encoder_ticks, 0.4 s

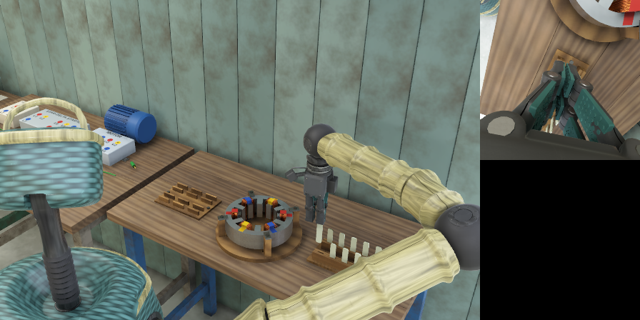R joints 139 60 46 111 -69 -84 -37, 658 -375 155, 0 -1 -100, 98 -21 0, 1. Torso joints 499. Camera -534 -434 1007, 85 19 -50, 21 -98 -1
3635,2731,2577,3310,1266,1092,1624,1,499

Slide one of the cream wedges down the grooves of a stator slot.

3625,2694,2608,3298,1291,1085,1454,0,499
